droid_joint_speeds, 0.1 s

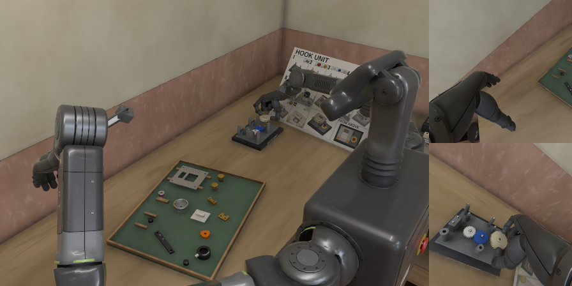R joints 84 65 -89 54 109 -45 -16, 582 -551 57, 5 13 -99, 100 -1 5, 23, tips 16 21 107, 17 72 108, 6 45 63, -10 43 56, -22 42 51. L joints 88 57 -42 101 71 -105 33, 480 332 326, 0 0 -100, -100 0 0, 96, tips 15 12 123, 21 -106 124, 4 -106 125, -13 -107 122, -28 -104 102. Torso joints 287. Base. Camera -129 634 845, 53 -65 -55, -78 -63 -1

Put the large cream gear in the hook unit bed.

[-0.08, -0.02, 0.02, -0.03, 0.04, 0.05, -0.04, 0.92, 0.000, 0.000, 0.000, 0.000, 0.000, 0.000, 0.000, 0.000, 0.000, 0.000, 0.000, 0.000, 0.000, 0.000, 0.000, 0.00, 0.00, 0.00, 0.00, 0.00, 0.00, 0.00, 0.00, 0.000, 0.000, 0.000, 0.000, 0.000, 0.000, 0.000, 0.000, 0.000, 0.000, 0.000, 0.000, 0.000, 0.000, 0.000, 0.000, 0.000, 0.000, 0.00]
